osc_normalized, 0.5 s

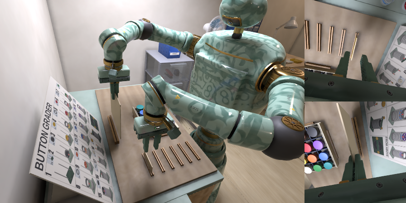R 582 -84 196, 1 0 -100, 100 -8 1, 2. L 532 157 129, 0 0 -100, 100 -7 0, 26. Base. Camera 729 470 552, -42 -72 -55, -89 45 9

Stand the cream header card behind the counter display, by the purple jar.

[-0.571, 0.023, 0.076, 0.037, 0.001, 0.001, 0.93, 0.000, 0.000, 0.000, 0.000, 0.000, 0.000, 0.53, 0.000, 0.000, 0.000]
